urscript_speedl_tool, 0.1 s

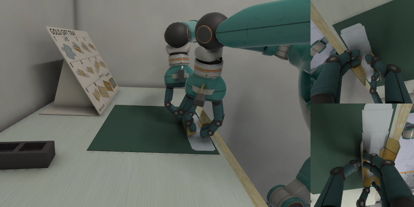R 85 211 665, 9 97 -21, 100 -9 1, 0, tips 0 -6 145, 12 7 146, -12 7 145. L 116 205 556, 1 97 26, -93 -9 35, 12, tips 0 16 144, 12 -13 146, -12 -13 146. Base. Camera 234, 1 25 97, 100 -3 0

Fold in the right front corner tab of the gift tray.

speedl(in_tool([0.000, 0.000, 0.000, 0.00, 0.00, 0.00]), a=5) # right
rq_move(254) # right
set_thumb([0.000, 0.000, 0.000]) # right
set_index([0.000, 0.000, 0.000]) # right
set_middle([0.000, 0.000, 0.000]) # right
speedl(in_tool([0.000, 0.000, 0.000, 0.00, 0.00, 0.00]), a=5) # left
rq_move(235) # left
set_thumb([0.000, 0.000, 0.000]) # left
set_index([0.000, 0.000, 0.000]) # left
set_middle([0.000, 0.000, 0.000]) # left
set_base([0.000, 0.000, 0.00])
